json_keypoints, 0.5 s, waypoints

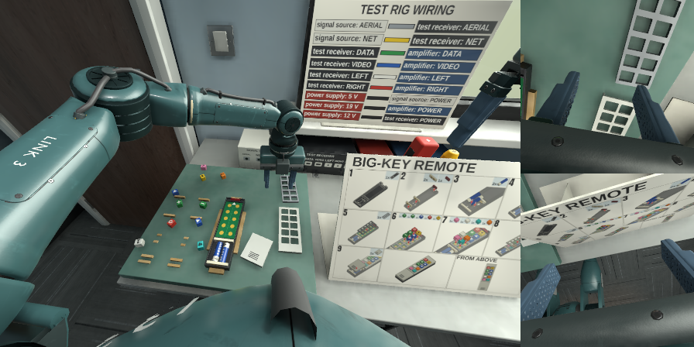R 379 -307 346, 1 1 -100, 0 -100 -1, 110. L 502 1 91, -1 1 -100, 9 -100 -1, 59. Base. Camera 111 10 496, 72 9 -68, 12 -99 0
{"right": {"points": [377.9, -307.8, 466.1, 378.8, -241.9, 346.6, 378.7, -371.9, 345.6]}, "left": {"points": [503.2, 0.3, 211.2, 506.0, -37.9, 90.9, 498.8, 40.3, 91.5]}, "base": [0.0, 0.0, 0.000]}

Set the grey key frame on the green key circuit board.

{"right": {"points": [378.0, -308.2, 466.2, 378.8, -242.2, 346.7, 378.7, -372.2, 345.6]}, "left": {"points": [535.0, -34.8, 190.5, 539.2, -73.9, 70.5, 530.4, 4.2, 70.5]}}
